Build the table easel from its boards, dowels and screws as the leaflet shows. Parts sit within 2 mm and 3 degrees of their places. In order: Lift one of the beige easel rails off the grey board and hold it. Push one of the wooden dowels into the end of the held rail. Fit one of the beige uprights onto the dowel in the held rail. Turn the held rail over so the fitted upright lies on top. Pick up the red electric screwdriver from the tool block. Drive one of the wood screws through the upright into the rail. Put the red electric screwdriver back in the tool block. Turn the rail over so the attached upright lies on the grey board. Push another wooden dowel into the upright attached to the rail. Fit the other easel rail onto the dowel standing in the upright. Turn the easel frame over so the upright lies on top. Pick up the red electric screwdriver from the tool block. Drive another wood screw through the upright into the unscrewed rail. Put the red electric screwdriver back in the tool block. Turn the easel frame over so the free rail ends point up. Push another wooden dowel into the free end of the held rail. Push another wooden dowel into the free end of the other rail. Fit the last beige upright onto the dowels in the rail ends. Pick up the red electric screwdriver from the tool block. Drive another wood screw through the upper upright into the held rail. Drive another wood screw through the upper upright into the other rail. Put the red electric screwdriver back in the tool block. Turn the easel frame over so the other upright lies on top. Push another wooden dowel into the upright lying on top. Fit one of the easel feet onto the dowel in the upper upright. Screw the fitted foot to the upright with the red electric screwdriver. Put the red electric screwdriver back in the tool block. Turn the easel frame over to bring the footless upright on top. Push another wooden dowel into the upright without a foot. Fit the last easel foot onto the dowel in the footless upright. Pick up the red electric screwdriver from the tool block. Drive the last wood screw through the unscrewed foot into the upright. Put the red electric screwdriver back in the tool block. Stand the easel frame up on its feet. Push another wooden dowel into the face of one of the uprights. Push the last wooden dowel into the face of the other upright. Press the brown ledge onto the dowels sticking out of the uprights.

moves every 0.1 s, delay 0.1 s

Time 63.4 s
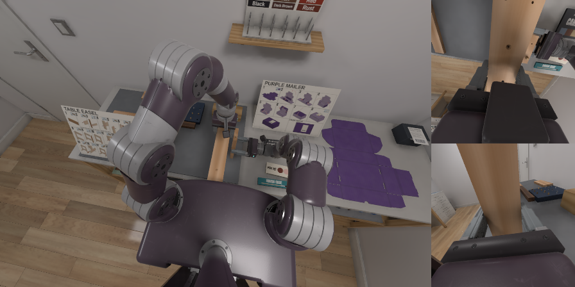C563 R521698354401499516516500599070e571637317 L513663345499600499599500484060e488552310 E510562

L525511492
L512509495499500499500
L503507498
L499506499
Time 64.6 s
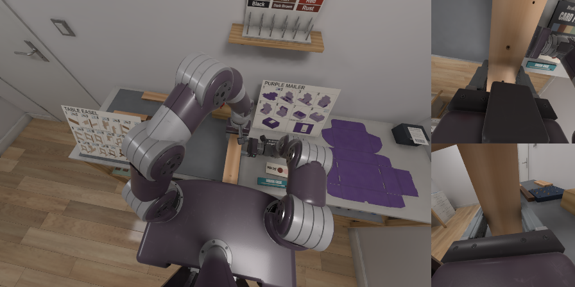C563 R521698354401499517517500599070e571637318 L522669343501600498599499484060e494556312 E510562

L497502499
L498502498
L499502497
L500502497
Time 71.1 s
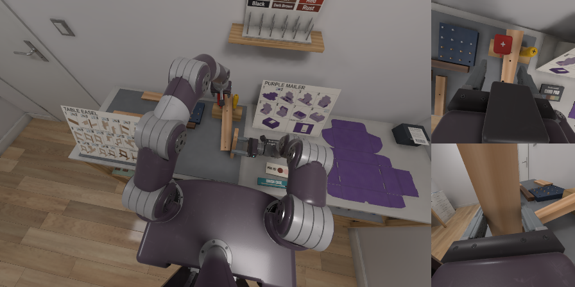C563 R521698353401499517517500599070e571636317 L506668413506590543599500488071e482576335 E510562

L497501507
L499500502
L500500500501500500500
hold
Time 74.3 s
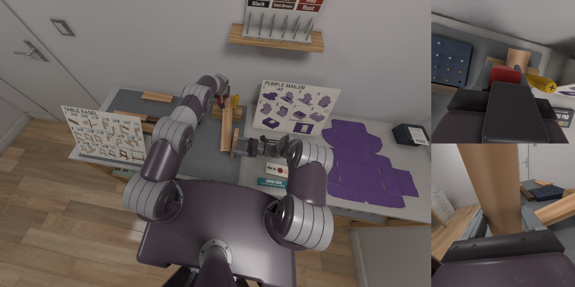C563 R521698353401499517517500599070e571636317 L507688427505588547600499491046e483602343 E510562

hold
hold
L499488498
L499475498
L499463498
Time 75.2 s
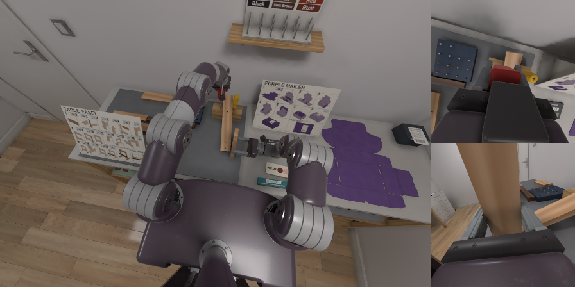C563 R521698353401499516516500599070e571636317 L507670427505588547600499490046e483586341 E510562

L500491499
L499496499
hold
hold
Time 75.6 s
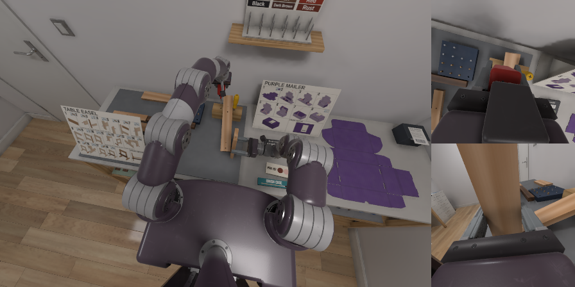C563 R521698353401499517517500599070e571636317 L507666427505588547600499490046e482585340 E510562

hold
L494490499
L486482500501499500500
L471488503501497500500
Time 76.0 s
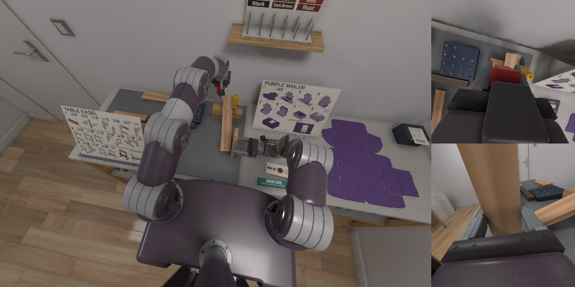C563 R521698353401499516516500599070e571636317 L504663427505588548600499491046e481582339 E510562

L456500505501496500500
L450505506501496500500
L449505506501496501500
L450504506501496501500
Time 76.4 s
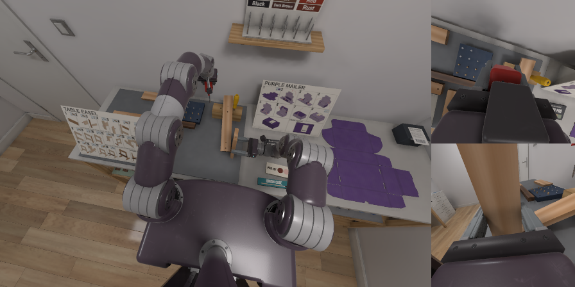C563 R522698353401500517517500599070e571636317 L484664430502587549600499497046e471581341 E510562

L449504506502495500500
L451505505502495500500
L451505505501496501500
L450504506501496501500
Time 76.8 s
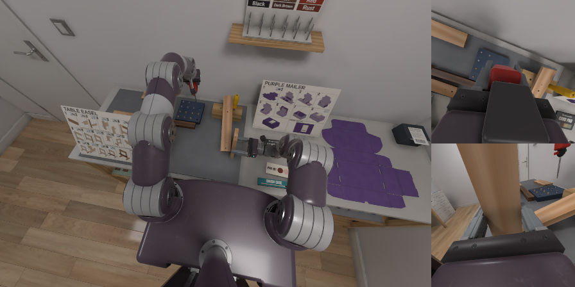C563 R522698353401499517517500599070e571636317 L462667433498586551600500504046e460582343 E510562

L452504506502495500500
L457508505501496500500
L463511504501497501500
L479514502
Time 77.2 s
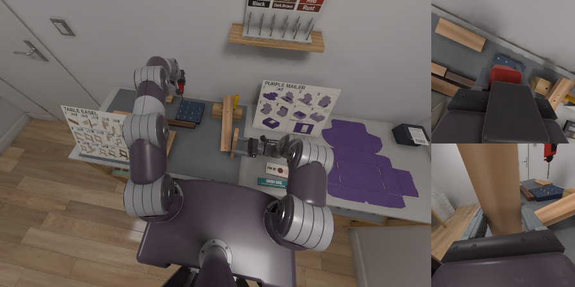C563 R522698353401500517517500599070e571636317 L443672436495585552600500509046e451588345 E510562

L494514500
L501509498
L502502498
hold
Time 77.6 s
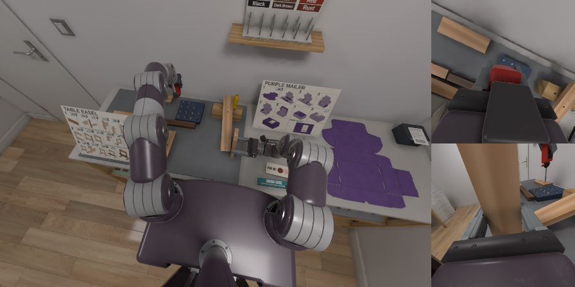C563 R522698353401499517517500599070e571636317 L441676436495585552600500510046e450592345 E510562

hold
hold
hold
hold
L501498499
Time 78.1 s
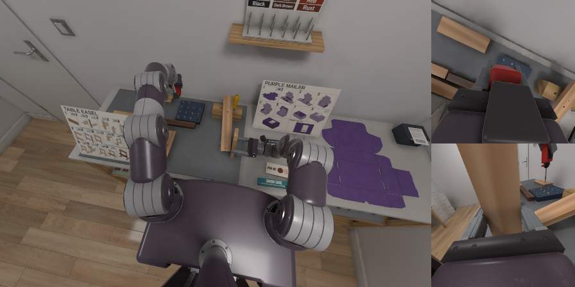C563 R522698353401500517517500599070e571636317 L441676436495585552600500510046e450592345 E510562

hold
hold
hold
hold
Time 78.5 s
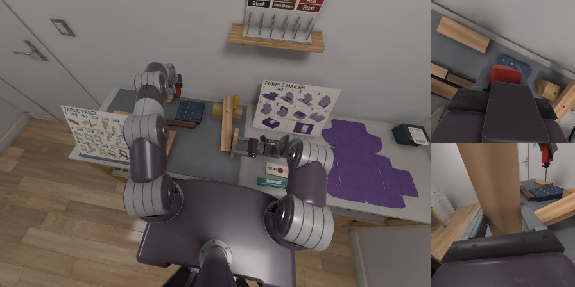C563 R522698353401500517517500599070e571636317 L441676436495585552600500510046e450592346 E510562

hold
hold
hold
hold
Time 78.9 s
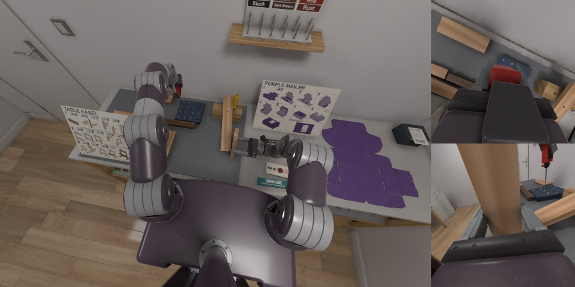C563 R522698353401500517517500599070e571636317 L441676436495585552600500510046e450592345 E510562

L501500498
L501503498
L501504499
L501503499
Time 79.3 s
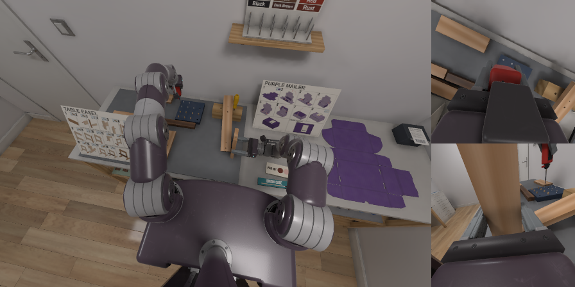C563 R522698353401500517517500599070e571636317 L442678436495585552600500510046e450593346 E510562

L500502499
hold
hold
hold
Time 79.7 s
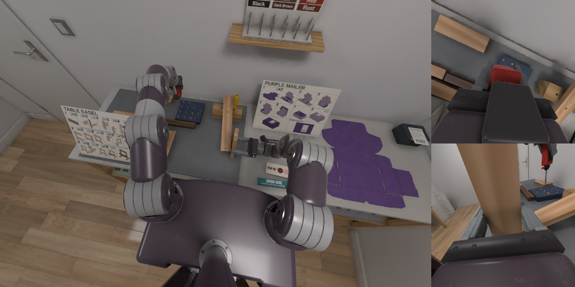C563 R522698353401500517517500599070e571636317 L441679437495585552600500510046e450594346 E510562

L501498498
L501499498
L500500498
L500500498
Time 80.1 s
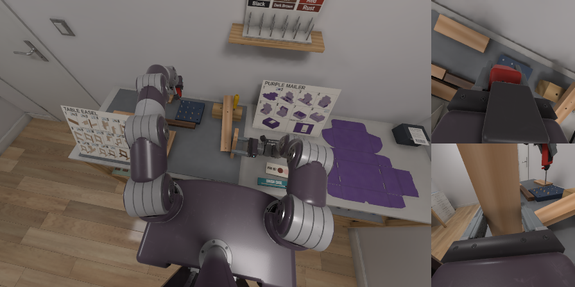C563 R522698353401500517517500599070e571636317 L442680436495585552600500510046e450594346 E510562

L500500499
L500500499
L500500499
hold
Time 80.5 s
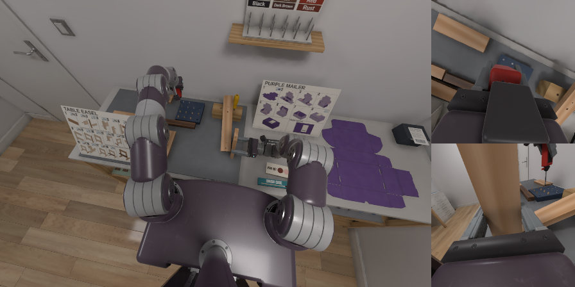C563 R522698353401500517517500599070e571636317 L441681436495585552600500510046e450595346 E510562

L501499499
L501500498
L500500498
L500500499
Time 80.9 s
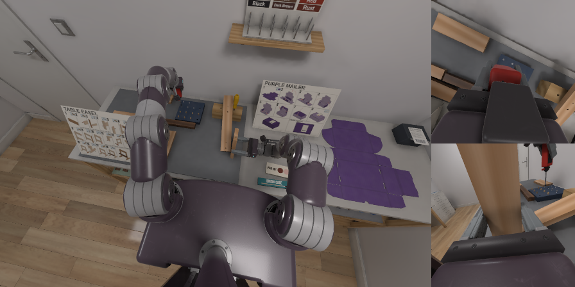C563 R522698353401500517517500599070e571636317 L442681436495585552600500510046e450596346 E510562

L500500499
R500499499500500500500 L500498498
hold
L500498499
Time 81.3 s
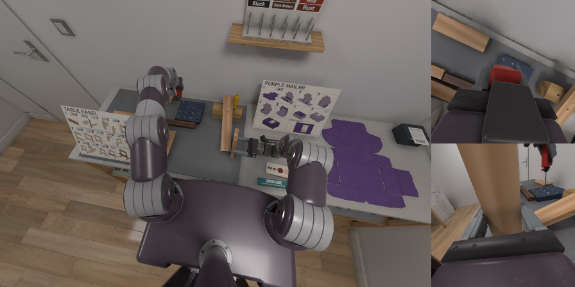C563 R522698353401499517517500599070e571636316 L442681436495585552600500510046e450595346 E510562

hold
hold
hold
hold
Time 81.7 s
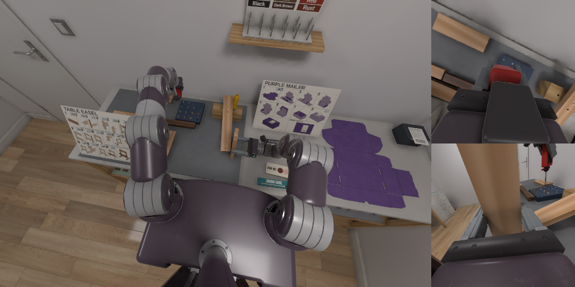C563 R522698353401500517517500599070e571636316 L442681436495585552600500510046e450595346 E510562

L499499499
hold
L500500497
hold
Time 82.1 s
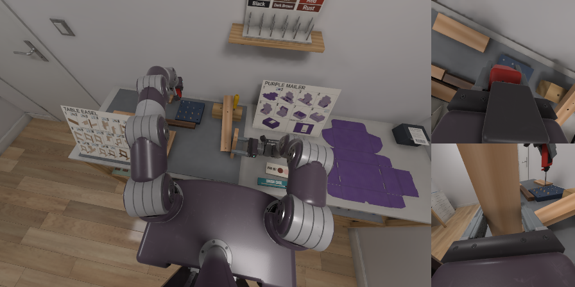C563 R522698353401500517517500599070e571636316 L441681436495585552600500510046e450595346 E510562

L502500497
L503500498
L502500500
L501500501
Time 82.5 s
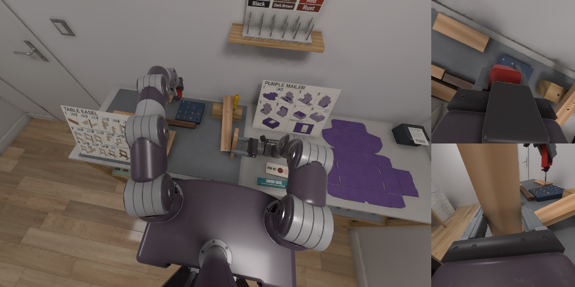C563 R522698353401500517517500599070e571636317 L442681436494585552600501510046e450595346 E510562

L500500501
L499500501
hold
L498499499
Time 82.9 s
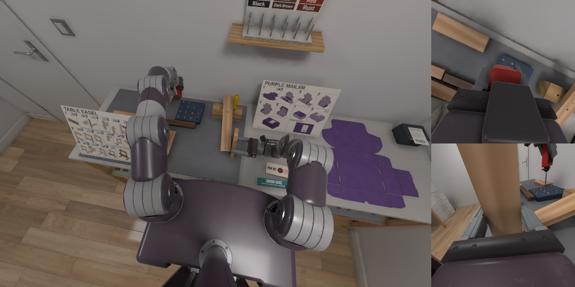C563 R522698353401500517517500599070e571636317 L442681437495585552600500510046e450597347 E510562

L498499498
L498499497
L500499497
L501500497
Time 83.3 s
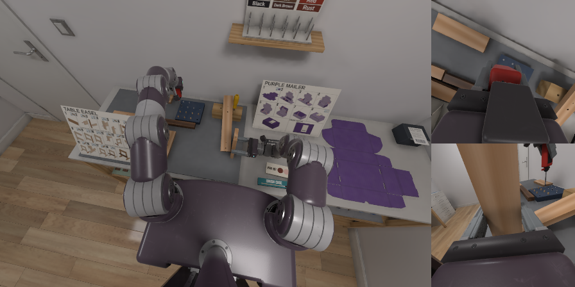C563 R522698353401499517517500599070e571636317 L441681436495585552600500510046e450595346 E510562

L501500499
L501499500
hold
hold
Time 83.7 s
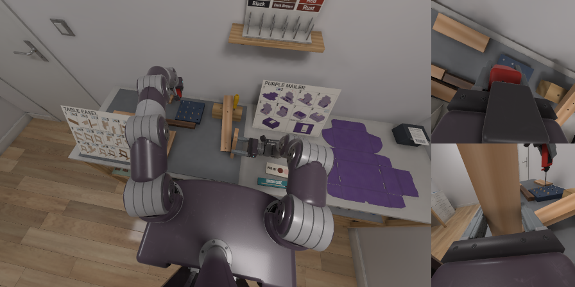C563 R522698353401500517517500599070e571636317 L442681436495585552600500510046e450596346 E510562

hold
L501498499
L501496499
L500492499
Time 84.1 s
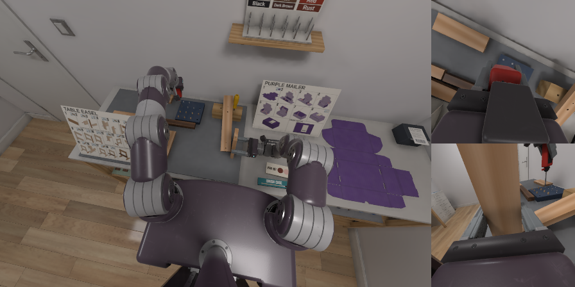C563 R522698353401500517517500599070e571636316 L442681436495585552600500510046e450596346 E510562

L500487499
L500484498
L500485498
L500488499
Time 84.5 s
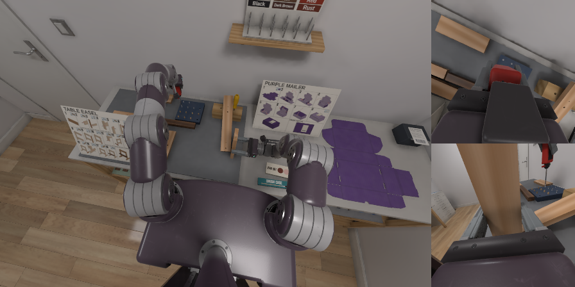C563 R522698353401500517517500599070e571636316 L442676436495585552600500510046e450592345 E510562

L500491499
L501493499
L501495498
hold
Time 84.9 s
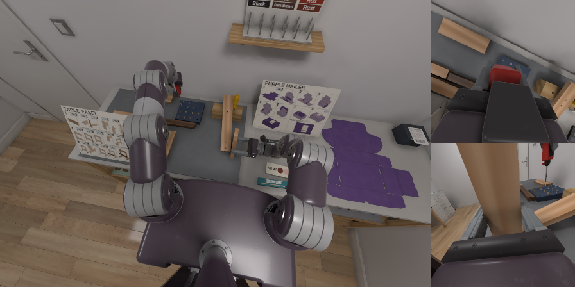C563 R522698353401500517517500599070e571636316 L442674436495585552600500510046e450590345 E510562

hold
hold
hold
hold
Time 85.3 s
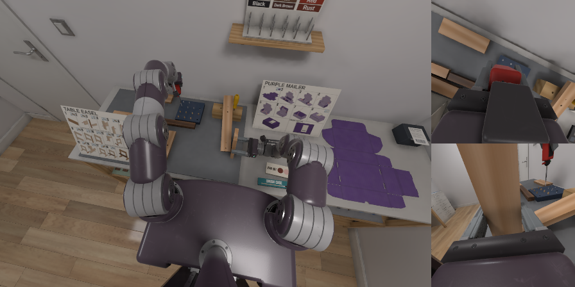C563 R522698353401500517517500599070e571636316 L442674436495585552600500510046e450590345 E510562

hold
hold
hold
L501484497
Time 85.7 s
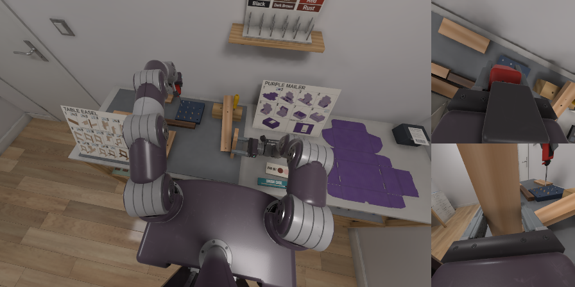C563 R522698353401500517517500599070e571636316 L442674436495585552600500510046e450590345 E510562

L505471494
L515463485499501500500
L524461477499502500500
L528461473499502500500
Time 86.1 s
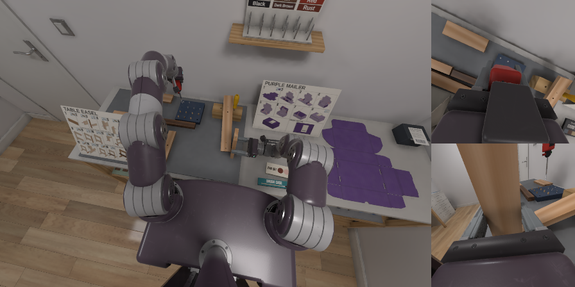C563 R522698353401499517517500599070e571636316 L448660431495585552600500508046e454575339 E510562

L529461472499503500500
L529462472498503500500
L529463472498503500500
L530461472
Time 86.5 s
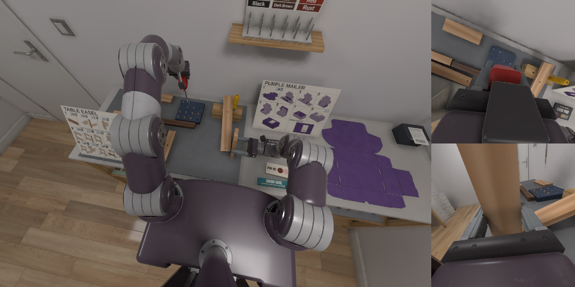C563 R522698353401499517517500599070e571636316 L460643420497586551600501504046e460559329 E510562

L529462472499502499500
L528462472499503500500
L529462472499503500500
L530464471499503500500
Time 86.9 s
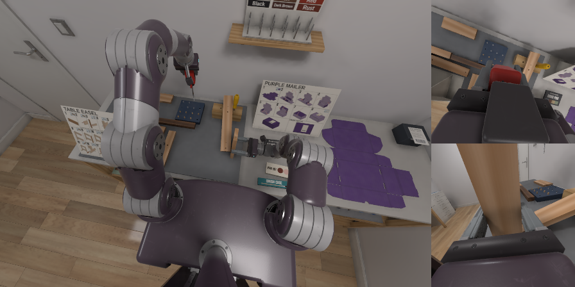C563 R522698353401499517517500599070e571636316 L473627408499586550600501500046e464547316 E510562

L531467470499502499500
L534472468499502499500
L536478466499503500500
L538486464499503500500
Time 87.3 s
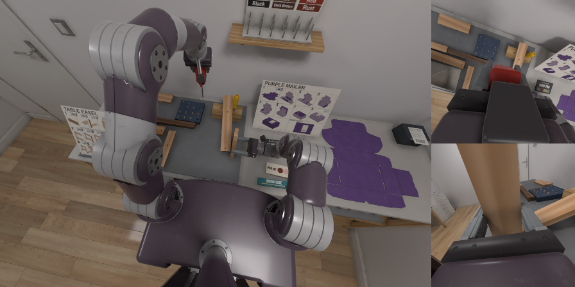C563 R522698353401499517517500599070e571636317 L488615395501587550600501497046e468539303 E510562

L539492463498503499500
L540496462498503499500
L540498462499503500500
L540499462499503500500
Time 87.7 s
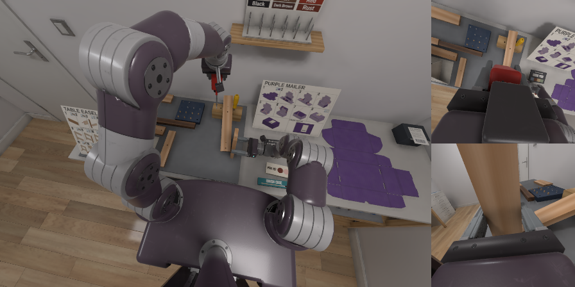C563 R521698353401499517517500599070e571636317 L505614379503587548600501492046e472536294 E510562

L539499462499503499500
L539500462499503499500
L536502465
L525507476499501499500
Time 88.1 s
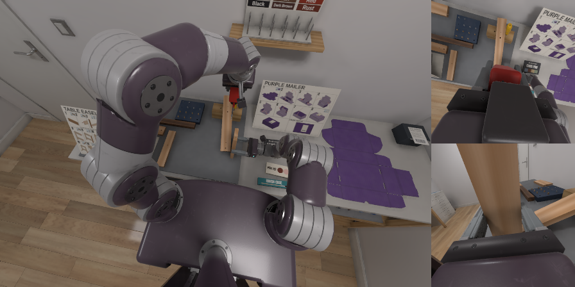C563 R521698353401499517517500599070e571636317 L522614364505588548599500489046e476536289 E510562

L510512489499501499500
L502511496499501500500
L499505498
hold
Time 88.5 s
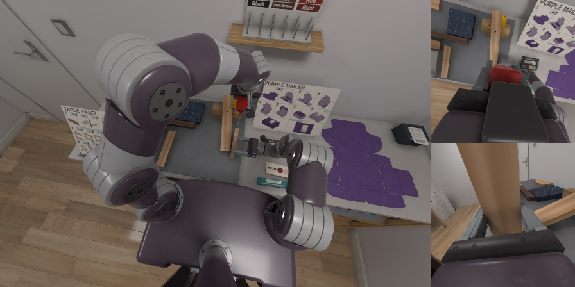C563 R522698353401500517517500599070e571636317 L525619361506588546599500488046e477537289 E510562

hold
hold
hold
hold
L498499499
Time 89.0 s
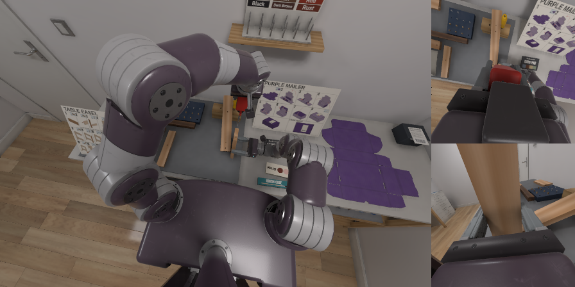C563 R521698353401499517517500599070e571636317 L525619361506588546599500488046e477537289 E510562

L497499499
hold
hold
hold
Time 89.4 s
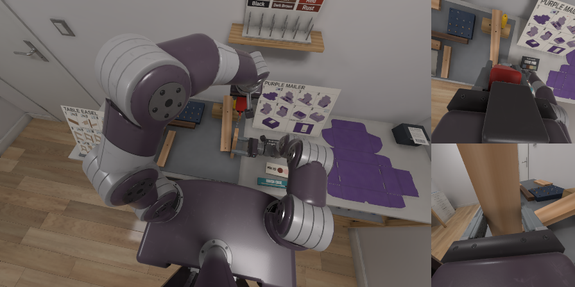C563 R522698353401500517517500599070e571636317 L525619361506588546599500488046e477537289 E510562

hold
hold
hold
hold
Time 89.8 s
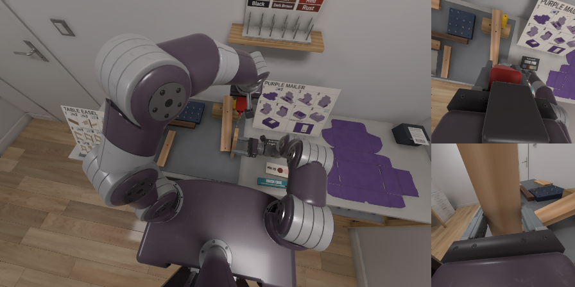C563 R521698353401499517517500599070e571636317 L525619361506588546599500488046e477537289 E510562

hold
L495491502
L489486507500499500500
L478497517501498500500
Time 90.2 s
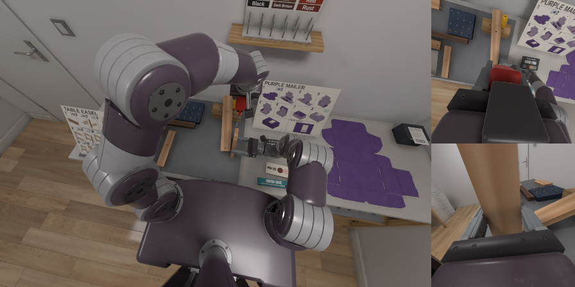C563 R521698353401499517517500599070e571636317 L523617362506588546599500488046e476536289 E510562

L469513527501498500500
L465519530501498500500
L464519531501497500500
L464519530501497500500
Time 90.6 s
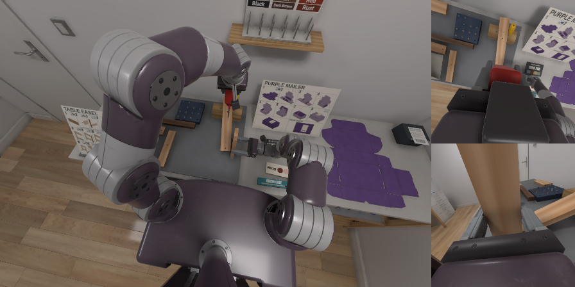C563 R522698353401500517517500599070e571636317 L510623374505588547600499491046e474538296 E510562

L464519530502497501500
L464519530502497501500
L464520530501497500500
L465519530501497500500
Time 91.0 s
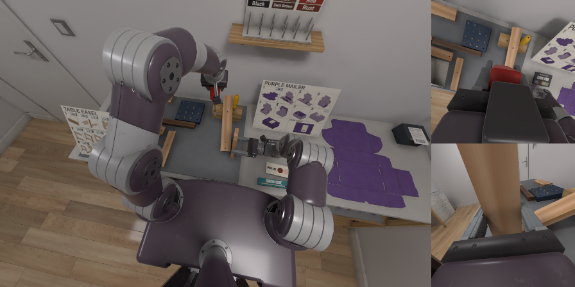C563 R522698353401500517517500599070e571636317 L495632388502587549600500496046e471543307 E510562

L464519531501497500500
L464519531502497501500
L464519531502497501500
L465518530501497500500
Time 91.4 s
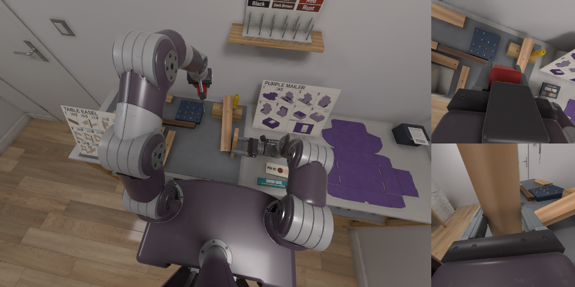C563 R522698353401500517517500599070e571636317 L479641402500587550600500500046e467551319 E510562

L464519531501497500500
L464519530502498500500
L465518530502498500500
L465519531501497500500
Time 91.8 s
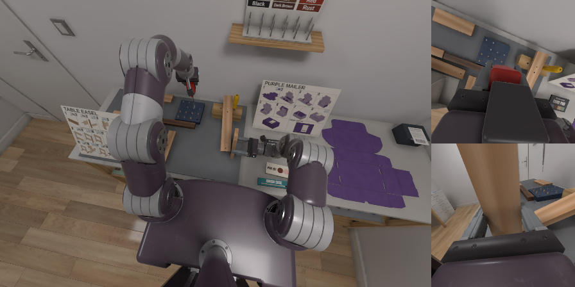C563 R522698353401500517517500599070e571636316 L464650416499586551600500504046e460561330 E510562

L464519531501497501500
L464519531502497501500
L466519530502497500500
L473522524502498500500
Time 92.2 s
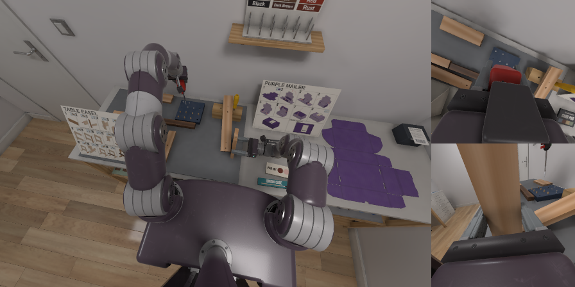C563 R522698353401500517517500599070e571636316 L449660430496586551600500508046e453577341 E510562

L481524516
L490522507501499500500
L497516501501499500500
L500509499
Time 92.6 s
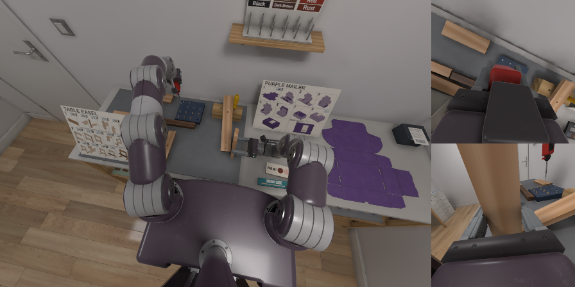C563 R522698353401500517517500599070e571636316 L441670436495585552600499510046e450588344 E510562

L501503498
L501500498
hold
hold
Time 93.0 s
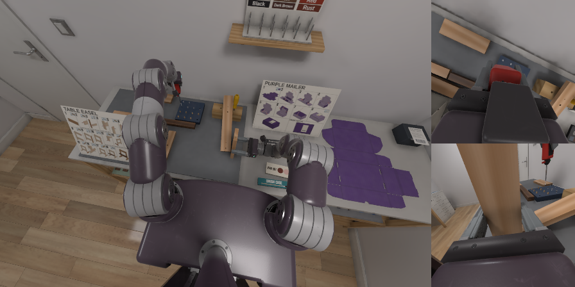C563 R522698353401500517517500599070e571636316 L441673436495585553600500510046e450589345 E510562

hold
hold
L501498498
L502497498
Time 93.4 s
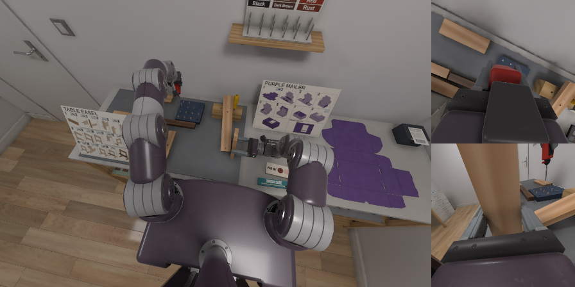C563 R522698353401500517517500599070e571636316 L441673436495585553600500510046e450589345 E510562

hold
hold
hold
hold
